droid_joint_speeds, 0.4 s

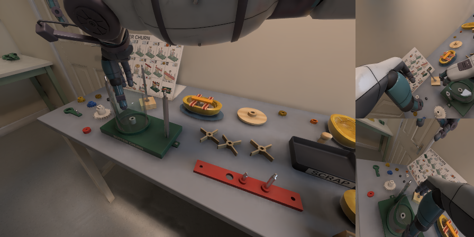R joints 151 -3 -90 101 76 -70 71, 554 379 162, 3 0 -100, 77 64 2, 119, tips 22 -13 152, 30 129 153, 5 131 155. L joints 37 100 36 101 107 -86 3, 593 538 350, 0 1 -100, -96 27 1, 36, tips 22 -16 153, 22 -91 155, 9 -54 93. Torso joints 262. Base. Camera 261 40 373, 71 36 -61, 45 -89 0

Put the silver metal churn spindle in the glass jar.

[0.08, 0.19, 0.08, 0.07, 0.14, -0.04, -0.13, 0.00, 0.000, 0.000, 0.000, 0.000, 0.000, 0.000, 0.000, 0.000, 0.000, -0.33, 0.15, -0.03, -0.05, 0.26, 0.37, -0.39, 0.86, 0.000, -0.031, 0.000, 0.003, 0.017, 0.000, 0.000, 0.000, 0.000, 0.000, 0.000, 0.000, 0.000]
